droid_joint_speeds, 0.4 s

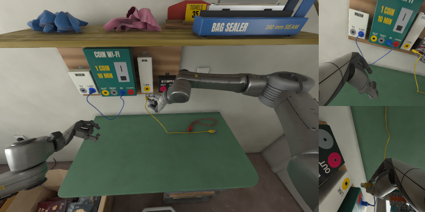R joints 77 50 -74 105 -112 41 32, 639 32 279, 64 76 -10, -12 -3 -99, 2, tips 16 36 134, 18 58 136, 7 49 67, -11 47 60. L joints -7 84 -30 141 2 -31 129, 475 271 210, 25 -70 -67, -94 -33 0, 14, tips 16 -29 122, 18 -73 123, 7 -47 80, -11 -43 71. Torso joints 787. Base. Head -3 42. Camera 138 -3 672, 74 -4 -67, -5 -100 0

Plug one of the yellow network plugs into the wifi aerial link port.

[0.01, -0.06, -0.05, -0.23, 0.04, -0.15, -0.20, 1.00, 0.000, 0.000, 0.000, 0.000, 0.000, 0.000, 0.000, 0.000, 0.000, 0.000, 0.000, 0.000, -0.01, 0.00, 0.01, 0.00, 0.00, 0.00, 0.00, 0.86, 0.000, 0.000, 0.000, 0.000, 0.000, 0.000, 0.000, 0.000, 0.000, 0.000, 0.000, 0.000, -0.001, 0.000, 0.000, 0.000, 0.00, 0.00]
